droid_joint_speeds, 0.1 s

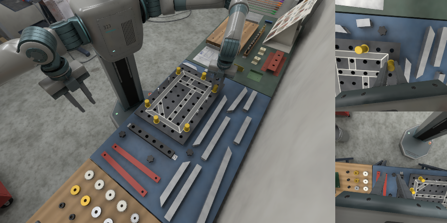R joints 107 63 -77 128 -66 106 -124, 425 -315 257, 0 0 -100, -24 97 0, 38. L joints 102 50 -108 107 94 -79 -4, 582 292 65, 0 0 -100, 87 50 0, 23. Torso joints 672. Base. Camera 899 -263 755, -44 30 -85, 60 80 -2

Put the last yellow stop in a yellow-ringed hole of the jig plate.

[0.00, 0.00, 0.00, 0.00, 0.00, 0.00, 0.00, 0.70, 0.00, 0.00, 0.00, 0.00, 0.00, 0.00, 0.00, 0.91, 0.000, 0.000, 0.000, 0.00]
